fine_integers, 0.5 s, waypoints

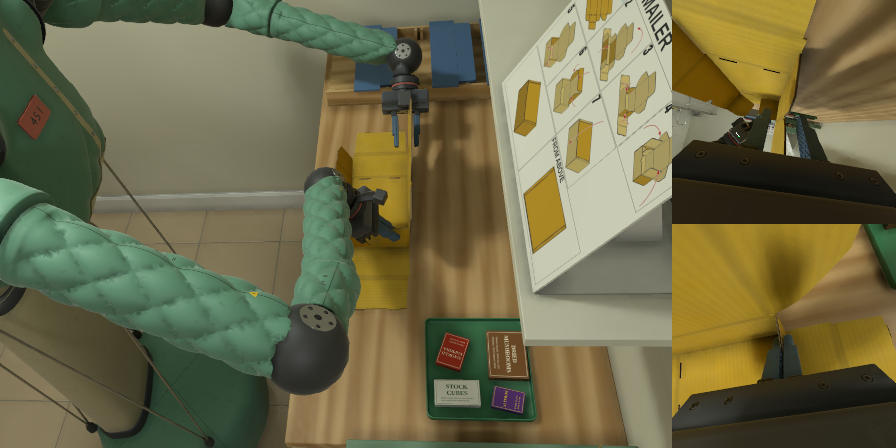R 715 -6 53, 62 -9 -78, -14 -99 0, 2. L 782 235 87, -12 -83 -55, 99 -14 0, 36. Base. Camera 649 -811 1161, -4 61 -79, 99 -8 -12
71477,-603,5284,29151,-2033,10241,219,78195,23536,8672,17579,15218,-9411,3597,0,0,0

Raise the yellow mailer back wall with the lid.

71434,-663,4816,29253,-2005,9980,97,77645,19247,7036,15444,13335,-11401,3597,3,8,8
